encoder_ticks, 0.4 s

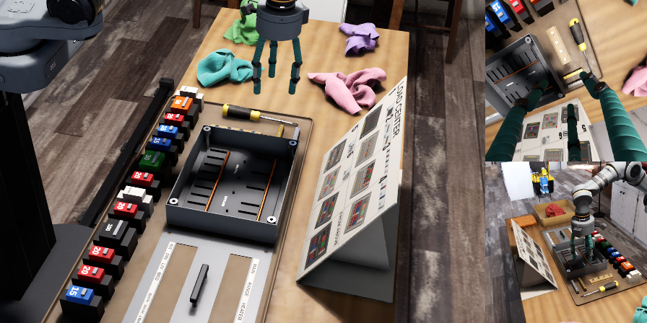R joints -11 4 43 72 -22 77 -30, 655 89 1028, -1 -1 -100, -28 96 0, 78. Torso joints 827. Base. Camera 838 -1136 1837, -15 75 -65, 97 22 3
1918,2090,2539,2866,1796,2929,1702,78,827,0,0,2048

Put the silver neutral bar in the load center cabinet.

1931,2065,2721,2727,1822,2866,1629,78,827,0,0,2048
